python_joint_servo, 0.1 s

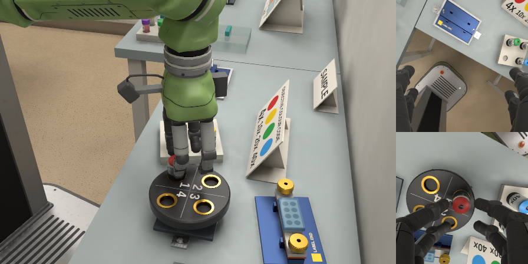R joints -15 24 23 50 139 120 22, 586 -58 84, 0 0 -100, -67 74 0, 33, tips 19 -25 146, 18 25 147, -18 25 146, -18 -25 146. L joints 0 -57 65 117 120 148 -105, 326 199 222, 22 0 -98, 69 -71 15, 126, tips 18 74 147, 18 -74 147, -18 -74 147, -18 74 147. Torso joints 789. Camera 827 -467 481, -39 70 -60, 87 49 2
right.servo_j([-0.268, 0.419, 0.401, 0.878, 2.428, 2.097, 0.383])
right.gripper.move(0.033)
right.move_thumb(0.019, -0.025, 0.146)
right.move_index(0.018, 0.025, 0.147)
right.move_middle(-0.018, 0.025, 0.146)
right.move_ring(-0.018, -0.025, 0.146)
left.servo_j([0.004, -0.995, 1.142, 2.036, 2.096, 2.577, -1.840])
left.gripper.move(0.126)
left.move_thumb(0.018, 0.074, 0.147)
left.move_index(0.018, -0.074, 0.147)
left.move_middle(-0.018, -0.074, 0.147)
left.move_ring(-0.018, 0.074, 0.147)
torso.move(0.789)

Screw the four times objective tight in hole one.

right.servo_j([-0.269, 0.429, 0.382, 0.866, 2.444, 2.065, 0.367])
right.move_index(0.018, 0.025, 0.146)
right.move_middle(-0.018, 0.025, 0.147)
